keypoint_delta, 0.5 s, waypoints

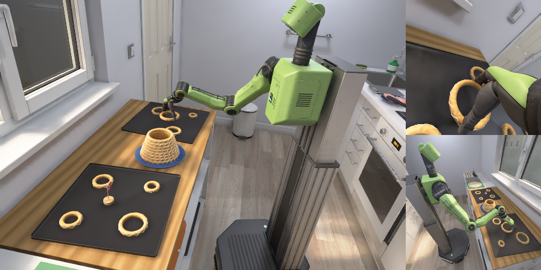R -145 707 1459, 0 100 3, -61 -3 79, 96, tips 15 -16 122, 21 105 124, 4 106 125, -12 101 122. Base. Camera 758, 4 49 87, 100 -7 0

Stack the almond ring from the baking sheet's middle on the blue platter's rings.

R499458405518498525479501472t500513504i499492503m500497501r500498501 B500500500
